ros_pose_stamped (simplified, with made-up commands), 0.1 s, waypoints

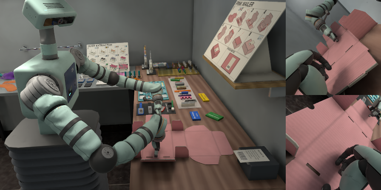R 443 -105 4, -3 -23 -97, 15 96 -23, 29, tips 13 11 91, 13 67 91, 5 37 63. L 488 200 14, 2 -37 -93, -3 93 -37, 29, tips 13 -11 91, 13 -68 91, 5 -37 62. Base. Camera 373 -977 688, 3 92 -40, 100 -5 -6
right_pose: {position: {x: 0.4429, y: -0.1047, z: 0.0038}, orientation: {x: -0.079, y: -0.990, z: 0.117, w: 0.008}}
right_gripper: {position: 0.0286}
right_thumb: {thumb_x: 0.0131, thumb_y: 0.0106, thumb_z: 0.0905}
right_index: {index_x: 0.0130, index_y: 0.0670, index_z: 0.0912}
right_middle: {middle_x: 0.0052, middle_y: 0.0367, middle_z: 0.0629}
left_pose: {position: {x: 0.4882, y: 0.2003, z: 0.0143}, orientation: {x: -0.017, y: 0.982, z: -0.188, w: 0.005}}
left_gripper: {position: 0.0288}
left_thumb: {thumb_x: 0.0131, thumb_y: -0.0108, thumb_z: 0.0905}
left_index: {index_x: 0.0129, index_y: -0.0677, index_z: 0.0912}
left_middle: {middle_x: 0.0052, middle_y: -0.0366, middle_z: 0.0622}
base: {forward: 0.0000, left: 0.0000, turn_left: 0.000}

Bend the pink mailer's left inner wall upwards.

right_pose: {position: {x: 0.4424, y: -0.1059, z: -0.0009}, orientation: {x: -0.082, y: -0.989, z: 0.122, w: 0.010}}
right_gripper: {position: 0.0307}
right_thumb: {thumb_x: 0.0130, thumb_y: 0.0106, thumb_z: 0.0905}
right_index: {index_x: 0.0120, index_y: 0.0720, index_z: 0.0932}
right_middle: {middle_x: 0.0052, middle_y: 0.0367, middle_z: 0.0630}
left_pose: {position: {x: 0.4878, y: 0.1832, z: 0.0583}, orientation: {x: -0.017, y: 0.978, z: -0.209, w: 0.004}}
left_gripper: {position: 0.0292}
left_thumb: {thumb_x: 0.0123, thumb_y: -0.0104, thumb_z: 0.0903}
left_index: {index_x: 0.0131, index_y: -0.0685, index_z: 0.0919}
left_middle: {middle_x: 0.0052, middle_y: -0.0366, middle_z: 0.0623}
base: {forward: 0.0000, left: 0.0001, turn_left: 0.001}
